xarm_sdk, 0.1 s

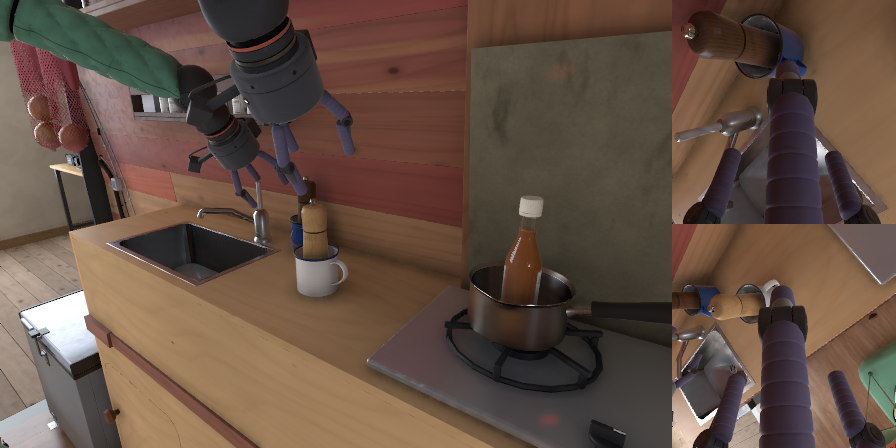R 505 -197 1268, 58 16 -80, -16 -94 -30, 78. L 676 99 1163, 60 5 -80, -32 -90 -30, 78. Camera 138 -531 1346, 74 60 -31, 63 -78 -2
right.set_servo_cartesian([505.4, -196.9, 1267.9, -159.3, -31.3, -20.8])
right.set_gripper_position(650)
left.set_servo_cartesian([676.5, 99.4, 1163.0, -159.3, -31.6, -31.0])
left.set_gripper_position(649)

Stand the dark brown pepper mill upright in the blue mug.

finish()
